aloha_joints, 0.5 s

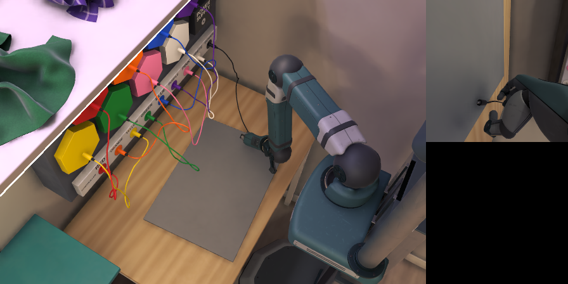R joints 32 81 115 -72 -59, 432 -262 46, 13 -69 -71, 98 19 0, 16, tips 17 25 107, 17 69 108, 6 44 74. Torso joints 836. Base. Camera 95 682 1493, 27 -48 -83, -86 -51 1
[0.567, 1.415, 2.006, -1.250, -1.029, 0.17, 0.017, 0.025, 0.107, 0.017, 0.069, 0.108, 0.006, 0.044, 0.074, 0.836, 0.000, 0.000, 0.000]

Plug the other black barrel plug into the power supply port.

[0.578, 1.499, 1.895, -1.223, -1.030, 0.17, 0.017, 0.025, 0.107, 0.018, 0.069, 0.107, 0.006, 0.044, 0.075, 0.836, 0.000, 0.000, 0.000]
